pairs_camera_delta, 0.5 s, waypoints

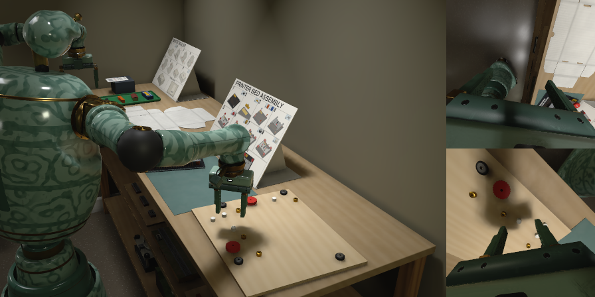R 20 169 1182, -1 91 42, -97 -12 23, 58. L -565 -249 1720, -1 91 41, 94 -13 31, 110. Base. Camera 720, 1 -91 -41

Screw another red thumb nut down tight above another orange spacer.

R: position x=+6 y=+57 z=-59 rotation rx=+0.1 ry=-15.2 rz=-7.1 | L: position x=+0 y=+0 z=+0 | base forward=+0 left=+0 turn_left=+0.0
